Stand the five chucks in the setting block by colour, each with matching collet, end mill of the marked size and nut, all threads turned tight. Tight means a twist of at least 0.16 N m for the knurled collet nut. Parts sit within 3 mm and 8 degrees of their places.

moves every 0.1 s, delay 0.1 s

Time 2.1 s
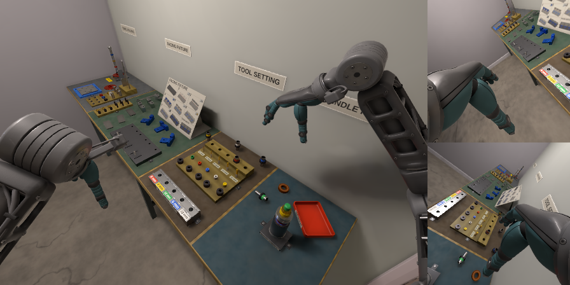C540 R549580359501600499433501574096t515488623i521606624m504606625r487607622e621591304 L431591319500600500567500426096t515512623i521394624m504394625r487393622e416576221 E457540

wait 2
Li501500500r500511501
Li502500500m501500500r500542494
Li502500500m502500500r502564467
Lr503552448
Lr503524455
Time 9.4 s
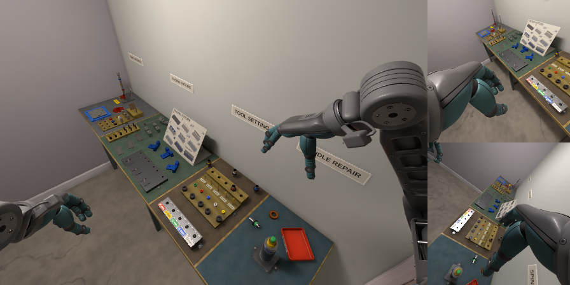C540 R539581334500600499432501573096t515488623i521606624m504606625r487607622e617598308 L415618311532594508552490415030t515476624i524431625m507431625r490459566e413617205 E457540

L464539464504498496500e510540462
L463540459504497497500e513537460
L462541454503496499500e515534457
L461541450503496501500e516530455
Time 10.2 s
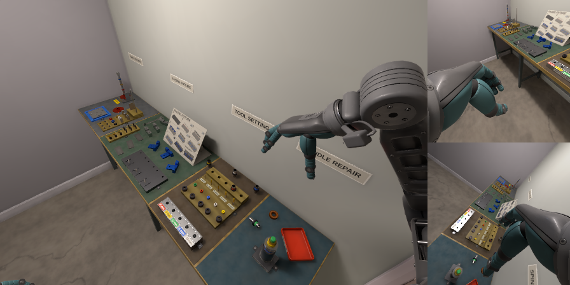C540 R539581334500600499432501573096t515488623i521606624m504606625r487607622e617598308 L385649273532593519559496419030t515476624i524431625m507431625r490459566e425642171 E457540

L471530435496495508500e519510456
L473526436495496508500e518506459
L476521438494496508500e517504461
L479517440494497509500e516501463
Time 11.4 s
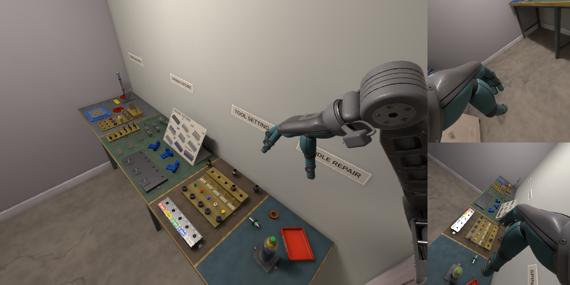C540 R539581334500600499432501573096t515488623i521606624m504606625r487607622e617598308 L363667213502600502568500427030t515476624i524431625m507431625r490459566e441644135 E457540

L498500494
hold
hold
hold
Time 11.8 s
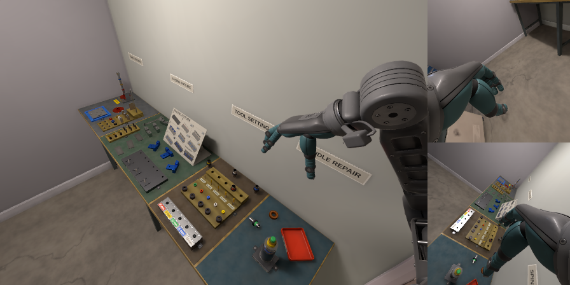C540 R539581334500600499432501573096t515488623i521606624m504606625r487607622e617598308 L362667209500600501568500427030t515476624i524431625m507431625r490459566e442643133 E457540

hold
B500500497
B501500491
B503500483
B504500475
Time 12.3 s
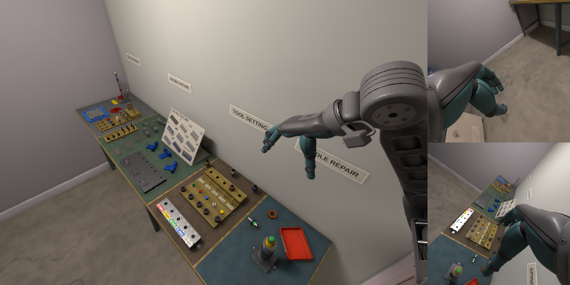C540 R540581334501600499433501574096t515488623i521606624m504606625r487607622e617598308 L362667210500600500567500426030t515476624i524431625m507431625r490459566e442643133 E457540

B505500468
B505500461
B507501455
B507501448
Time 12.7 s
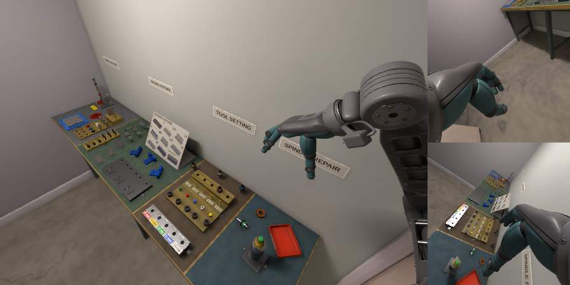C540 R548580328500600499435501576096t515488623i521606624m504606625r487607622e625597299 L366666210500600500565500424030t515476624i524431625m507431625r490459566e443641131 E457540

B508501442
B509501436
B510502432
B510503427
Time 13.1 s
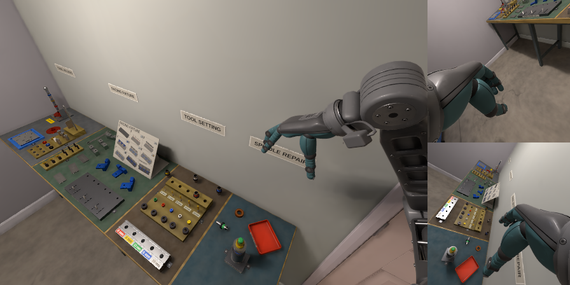C540 R546576331500600499434501576096t515488623i521606624m504606625r487607622e621593305 L365662212500600500565500424030t515476624i524431625m507431625r490459566e445638131 E457540

B510503423
B510503419
B510504416
B509505413
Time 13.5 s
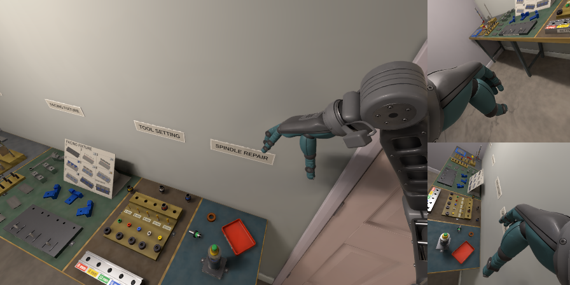C540 R550586330500600499437501577096t515488623i521606624m504606625r487607622e626603299 L365672216500600500563500423030t515476624i524431625m507431625r490459566e441648135 E457540

R500500500 B509505411
B509506409
B508506409
B507506409
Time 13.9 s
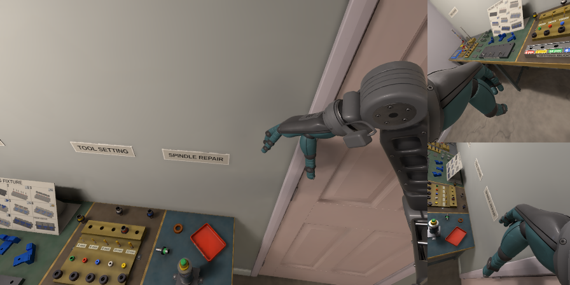C540 R549581330500600499437501578096t515488623i521606624m504606625r487607622e625598299 L363667218500600500562500422030t515476624i524431625m507431625r490459566e438642137 E457540

B506506409
B505506410
B504506412
B504505414
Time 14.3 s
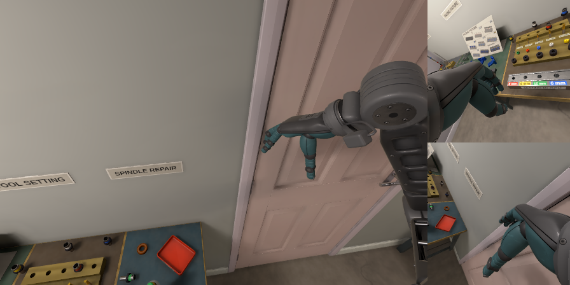C540 R551579331500600499436501577096t515488623i521606624m504606625r487607622e628597301 L368665216500600500564500423030t515476624i524431625m507431625r490459566e443641136 E457540

B503504417
B502504420
B501504424
B501503428
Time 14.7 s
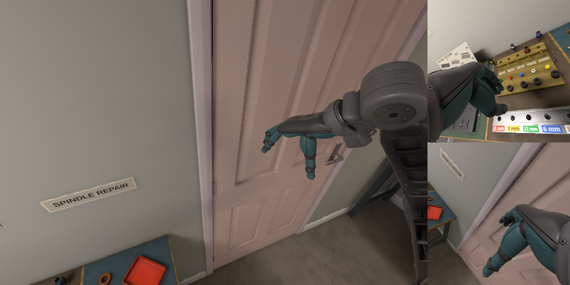C540 R547582331500600499434501576096t515488623i521606624m504606625r487607622e621599305 L366668211501600500565500424030t515476624i524431625m507431625r490459566e445643131 E457540

B501502434
B501502439
B500501445
B500501451
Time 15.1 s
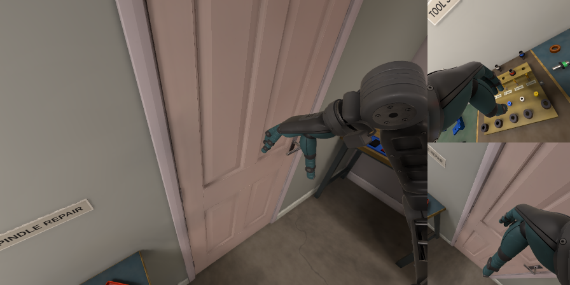C539 R548581332500600499435501576096t515488623i521606624m504606625r487607622e625598303 L366667214500600500565500424030t515476624i524431625m507431625r490459566e443643135 E457540

B500500458
B500501464
B500500471
B500500478
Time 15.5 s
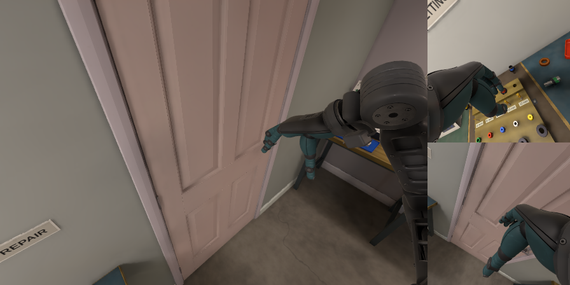C540 R544581330500600499434501575096t515488623i521606624m504606625r487607622e621598302 L363667210500600500566500425030t515476624i524431625m507431625r490459566e441643132 E457540

B500500486
hold
hold
hold
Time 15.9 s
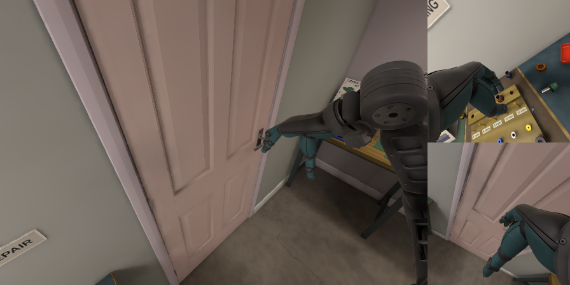C540 R539579330500600499432501573096t515488623i521606624m504606625r487607622e617596304 L362665204500600500568500427030t515476624i524431625m507431625r490459566e442640129 E457540

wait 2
E504501
E518503
E542506
E572511
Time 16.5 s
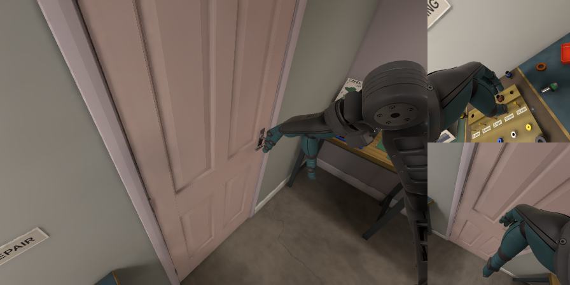C540 R540579330500600499432501574096t515488623i521606624m504606625r487607622e618595303 L362665205500600501567500426030t515476624i524431625m507431625r490459566e442640129 E459540

E603515
E630520
E652523
E667525
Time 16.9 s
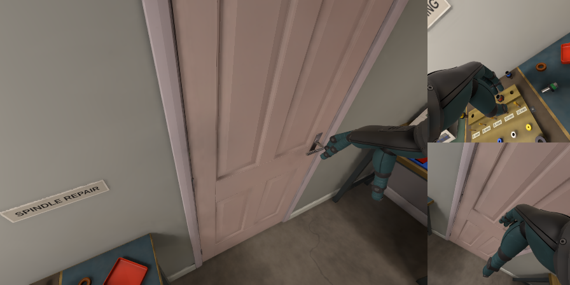C542 R568579315500600499458501591096t515488623i521606624m504606625r487607622e634596266 L360666251500600500541500409030t515476624i524431625m507431625r490459566e413641154 E479543

E676527
E677527
E671526
E658524
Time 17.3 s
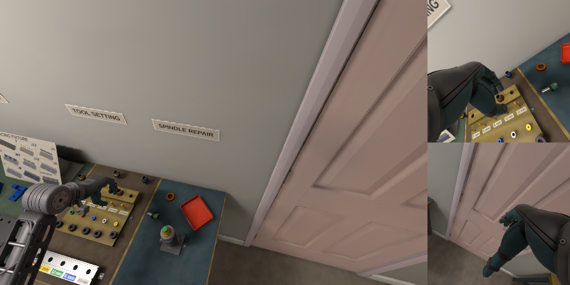C548 R609578254499600499523501597096t515488623i521606624m504606625r487607622e631595175 L406664331501600500477500403030t515476624i524431625m507431625r490459566e388639222 E524550

E638521
E613517
E582512
E549507
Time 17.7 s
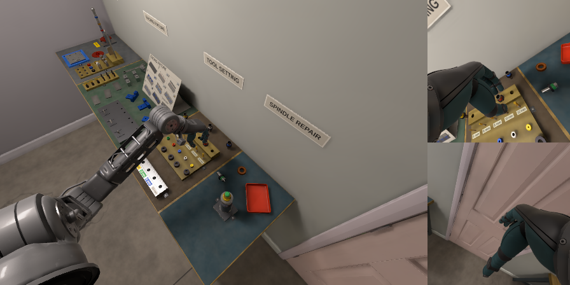C554 R599574185499600500577501564096t515488623i521606624m504606625r487607622e569591109 L484660369500600500423500437030t515476624i524431625m507431625r490459566e404636294 E556555

hold
hold
hold
hold
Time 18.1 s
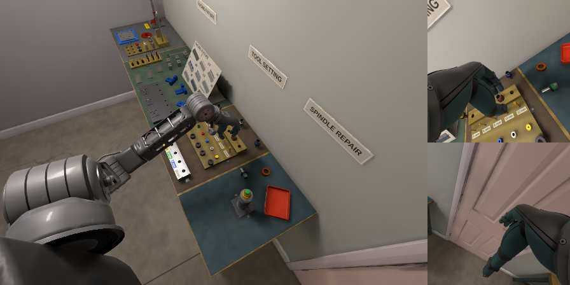C557 R582576161499600500589501546096t515488623i521606624m504606625r487607622e536593093 L510662366500600500411500455030t515476624i524431625m507431625r490459566e415638309 E563556

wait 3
R500505500e500505500 L500505500e500505500
R500512500e500512500 L500512500e500512500
R500517500e500517500 L500518500e500518500
R500515500e500515500 L500515500e500516500
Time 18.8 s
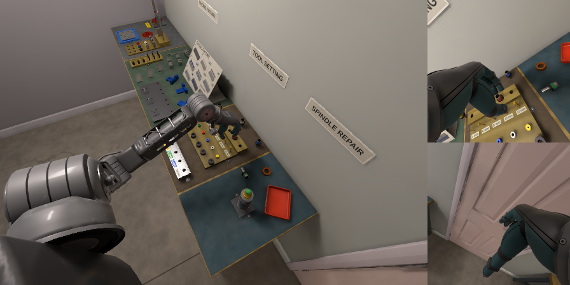C556 R584573161499600500590501544096t515488623i521606624m504606625r487607622e536590093 L515659366500600500410500456030t515476624i524431625m507431625r490459566e419635311 E563556

R500508500 L500508500e500509500
hold
hold
hold
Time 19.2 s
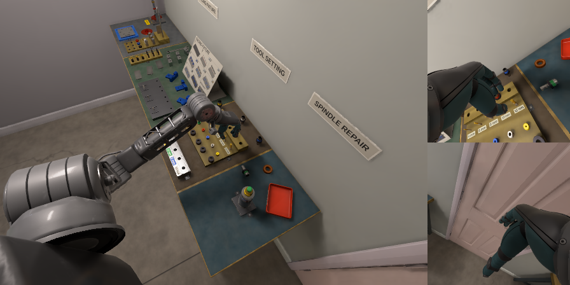C556 R589575165499600500589501546096t515488623i521606624m504606625r487607622e543592096 L515661369500600500411500454030t515476624i524431625m507431625r490459566e420637312 E563556

hold
L503503506
L507507514
L512510524
L515513530
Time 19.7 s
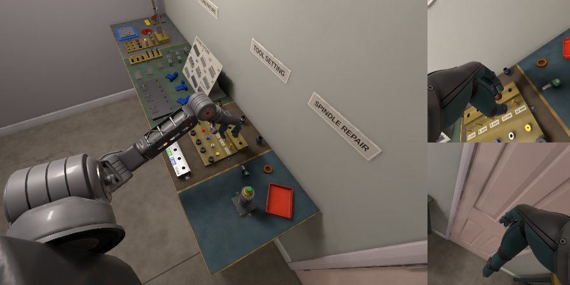C556 R589576165499600500589501546096t515488623i521606624m504606625r487607622e543592096 L516664372500600499411500454030t515476624i524431625m507431625r490459566e424637314 E563556

L517515533
L517515533
L514512527
L510509519501500500500
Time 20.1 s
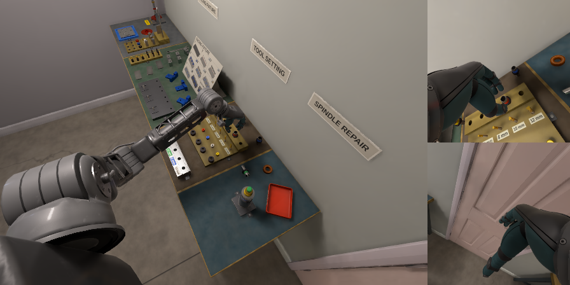C556 R589576165499600500589501546096t515488623i521606624m504606625r487607622e543593096 L523669385500600499411500454030t515476624i524431625m507431625r490459566e433635321 E563556

L505505509
hold
L500500501
hold
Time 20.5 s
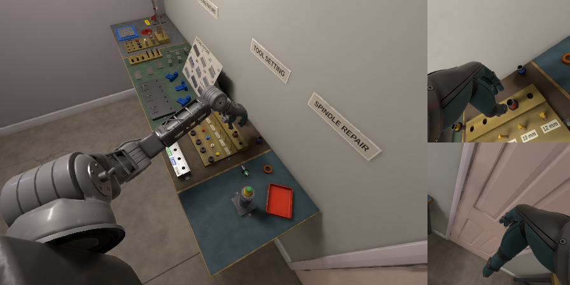C556 R589576165499600500589501546096t515488623i521606624m504606625r487607622e543592096 L525671389500600500411500454030t515476624i524431625m507431625r490459566e435634322 E563556

L500500500
L500504499
L501513499
L502521499
L502526498
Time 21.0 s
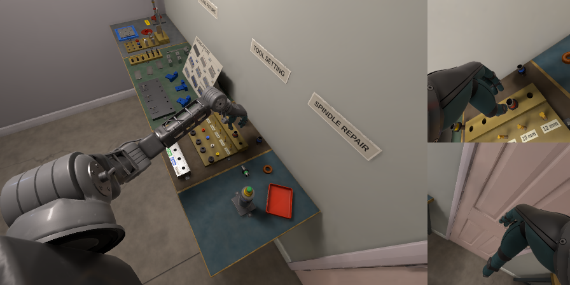C556 R589576165499600500589501546096t515488623i521606624m504606625r487607622e543593096 L525674389500600500411500454030t515476624i524431625m507431625r490459566e435635321 E563556

L501525499
L500521499
L501514500t500495500i500503500m500504500
L501507500
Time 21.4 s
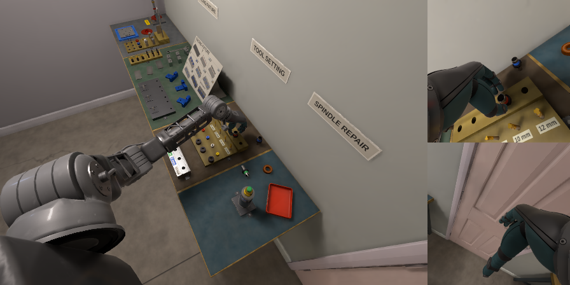C556 R589576165499600500589501546096t515488623i521606624m504606625r487607622e543592096 L525683389500600500411500454030t515476624i524431625m507431625r490459566e436636320 E563556

L500503500t500495500i500504500m500504500
Lt500501500i500504500m500504500
Lm500504501
Li500504500m500504500
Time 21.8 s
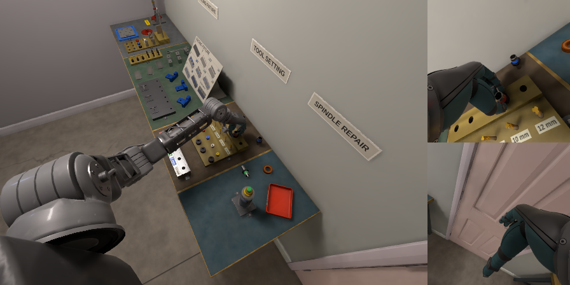C556 R589576165499600500589501546096t515488623i521606624m504606625r487607622e543593096 L525685389500600500411500454023t515474625i524436625m507436625r490459566e436637319 E563556

Li500504500m500505500
Lm500506500
Lt500498500i499500500m500501500
Lt501492499i499501500m499501499
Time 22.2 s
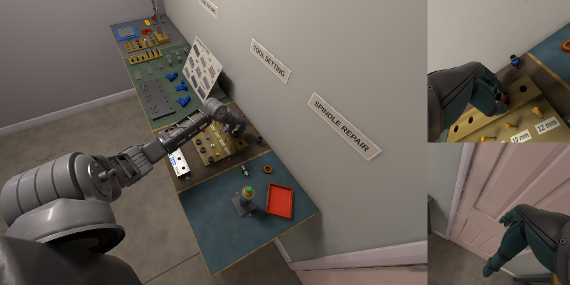C556 R589576165499600500589501546096t515488623i521606624m504606625r487607622e543593096 L526685389500600500411500454021t515476625i524440625m507440626r490459566e436637319 E563556

Lt501486497i499503499m499503497r500500497
Lt501488497
Lt501490498i499506498m500505498
Lt501494499i499505499m500504499r500500497
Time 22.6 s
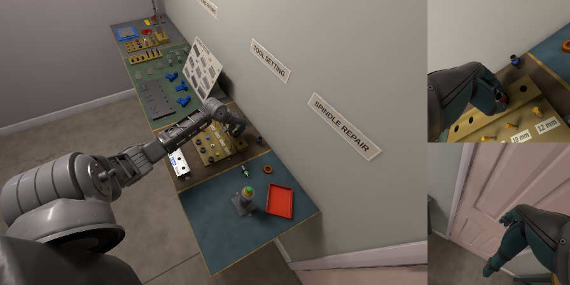C556 R589576165499600500589501546096t515488623i521606624m504606625r487607622e543593096 L525684389500600500411500454016t514471624i524439625m506440625r490459563e436636319 E563556

hold
Li500503499
Lr500499499
L500497499
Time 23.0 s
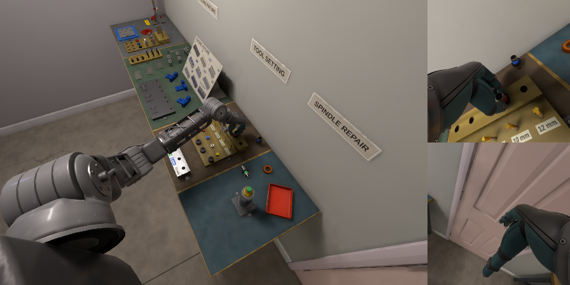C556 R589576165499600500589501546096t515488623i521606624m504606625r487607622e543593096 L526684389500600500411500454016t514472624i523441625m506441625r490459561e436637319 E563556

L500489499
L498476500t501493499m500504499
L493462501t501492498i499503499
L480460502t501491498i499504499m500505498r500500499
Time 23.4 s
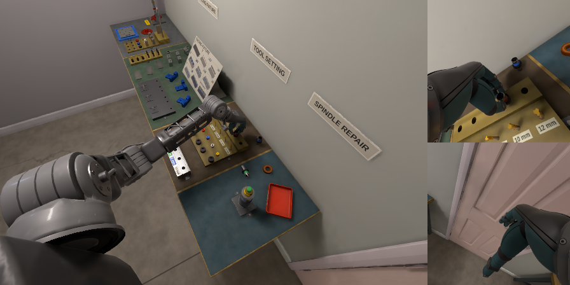C556 R589575165499600500589501546096t515488623i521606624m504606625r487607622e543592096 L525678388500600500411500454014t514470624i524441625m506441625r490458560e434635321 E563556

L463467502t501490498i499506499m500506498
L450481502t502490498i499508498r499499498e464496492
L444492502t502490497i498511497m500503499e463498486
L443499502t503488496i498512496m500504498r500499498
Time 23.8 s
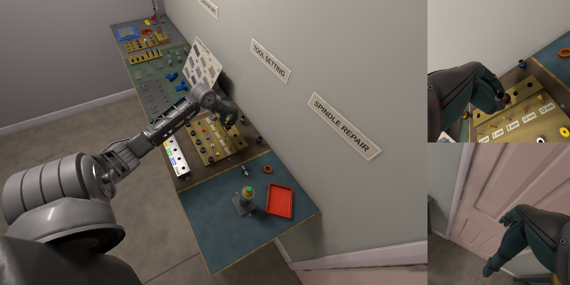C556 R589576165499600500589501546096t515488623i521606624m504606625r487607622e543593096 L510667389500600500411500454009t514468624i524440626m506447623r490458558e421633318 E563556

L442501502m500503499
L442501503i498512496r500500498
L441502503
L441502503
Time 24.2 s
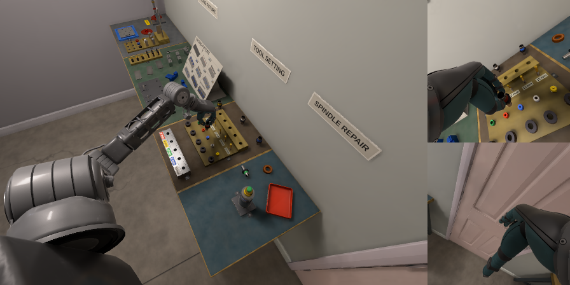C556 R589575165499600500589501546096t515488623i521606624m504606625r487607622e543592096 L489667390500600500411500454008t514467624i525441626m506449623r490457557e410632312 E563556

L442502503
L442502503
L442502503500501501500
L445504502
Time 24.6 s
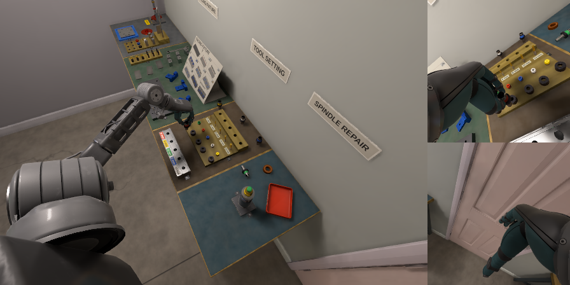C556 R589575165499600500589501546096t515488623i521606624m504606625r487607622e543592096 L462668391500600500411501454008t514468624i525441626m506449623r490457556e398629302 E563556

L451506502
L464511501
L480515501t504487497i497512496r500499500
L493514501
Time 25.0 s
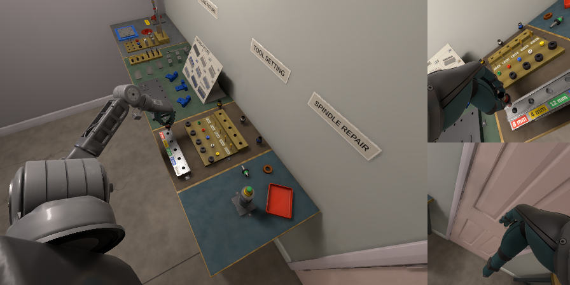C556 R588575165499600500589501546096t515488623i521606624m504606625r487607622e543592096 L445671391500600500411500455008t514468624i525441626m506449623r490457556e395628298 E563556

L498508500
hold
Li497513495m499500500
hold
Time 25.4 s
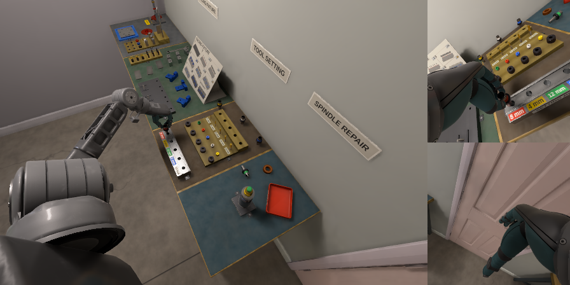C556 R589575165499600500589501546096t515488623i521606624m504606625r487607622e543592096 L444674391500600500411500455008t514468624i524440626m506449623r490457556e395629298 E563556

L500499500499499500500
L500500500498495498500
L500501500497490496500
L500502500496487495500
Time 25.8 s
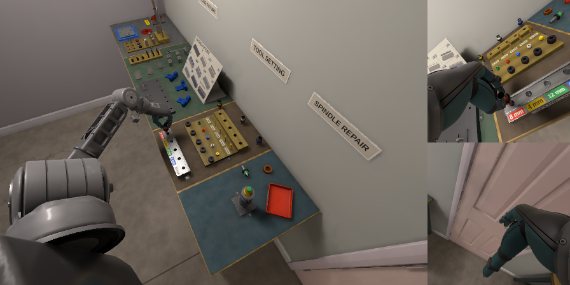C556 R589575165499600500589501546096t515488623i521606624m504606625r487607622e543592096 L444674391501600498413500451008t514468624i524441626m505449623r490457556e396630297 E563556

L500501500496487496500
L500502500498491497500
L500504500
L500506500
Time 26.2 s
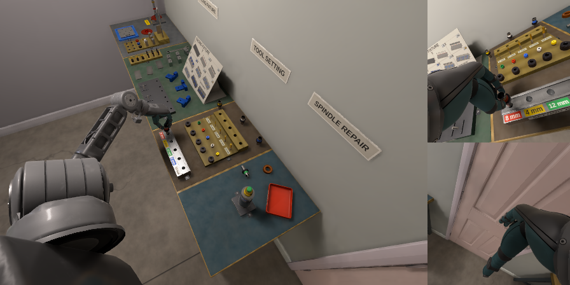C556 R589575165499600500589501546096t515488623i521606624m504606625r487607622e543592096 L444675391507600495421503438008t514468624i524441626m505449623r490457556e397631294 E563556

L500506500
L499506500t504487496m501499501
L499506500
L500506501
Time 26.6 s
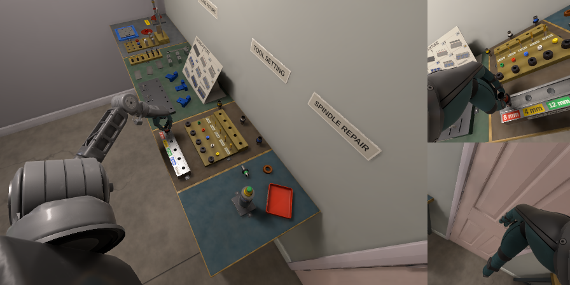C556 R589575165499600500589501546096t515488623i521606624m504606625r487607622e543592096 L444678391507600495421503438008t514468624i524441626m506449623r490457556e397632294 E563556

L500506500
L500505500
L499505500
L500505501
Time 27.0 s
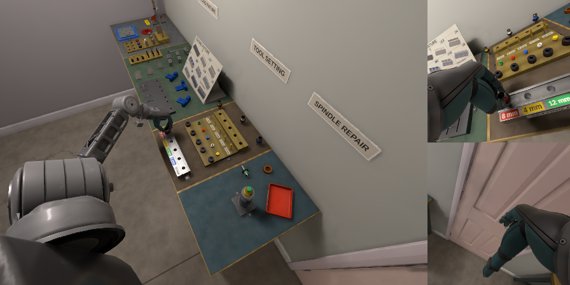C556 R589575165499600500589501546096t515488623i521606624m504606625r487607622e543592096 L444680391507600495421503438008t514468624i524441626m506448624r490457556e398632294 E563556

L500505501
L500505501
L499504500
L500504500
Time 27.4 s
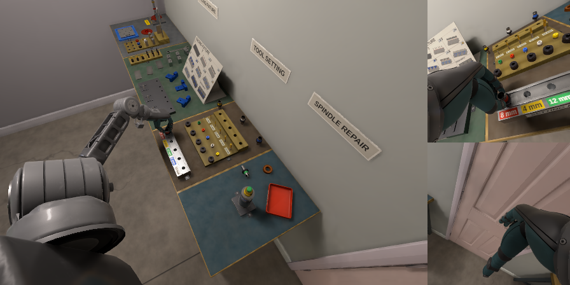C556 R589575165499600500589501546096t515488623i521606624m504606625r487607622e543592096 L444682391507600495421503438008t514468624i524441626m506448624r490457556e398633294 E563556

L500506499
L500504500
hold
hold
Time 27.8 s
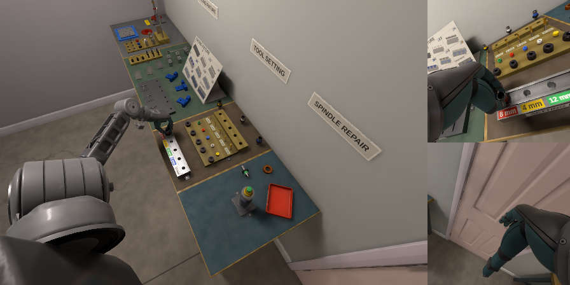C556 R589576165499600500589501546096t515488623i521606624m504606625r487607622e543592096 L444683391507600495421503438009t514468624i524441626m506448624r490457556e399633294 E563556

L500500500
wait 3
L500500500
Lt505487496
hold
hold
L500501500500499500500t504488497i498512496
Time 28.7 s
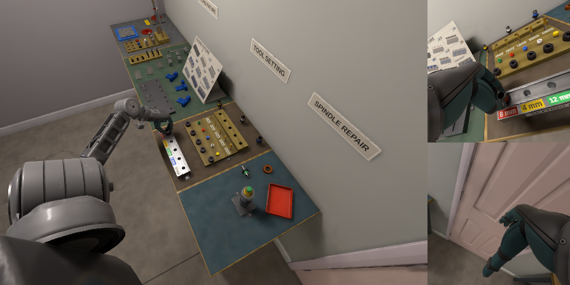C556 R589575165499600500589501546096t515488623i521606624m504606625r487607622e543592096 L443683391507600495421503438009t515468624i524441626m506448624r490457556e399633294 E563556

L500503499500498500500t502495499i499505498
L500502499t500501500i500499500
L500500499t500502500i500497500m500497500
L500492500499499500500t500504500i500495500m500495500
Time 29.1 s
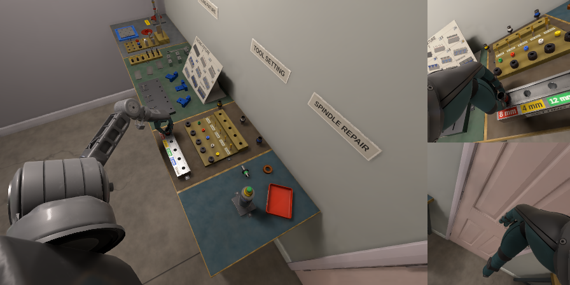C556 R589576165499600500589501546096t515488623i521606624m504606625r487607622e543592096 L444683391507600495422503437012t515470625i524439626m506448624r490457556e399633294 E563556

L503484502t500510500i500490500m500483501r500502503
L514480511500496501500t500507500r500501505
L527483521500493501500t500503500i499495500r500501505
L539489529501490501500m500496501r500501506
